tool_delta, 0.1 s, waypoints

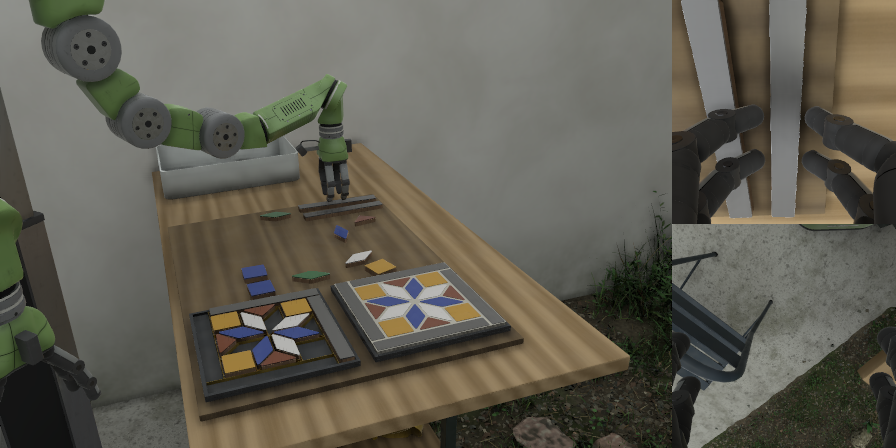R -379 493 570, 0 100 0, 49 0 87, 126, tips 18 -74 147, 18 74 147, -18 74 147, -18 -74 147. L -31 579 1487, 0 100 0, -24 0 97, 28, tips 18 22 147, 18 -22 147, -18 -22 147, -18 22 147. Base. Camera 630, -2 41 91, 100 5 0

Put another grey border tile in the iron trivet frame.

R500499500500500500500 L502501512500500499499t500500500i500499500m500499500r500501500 B500501500
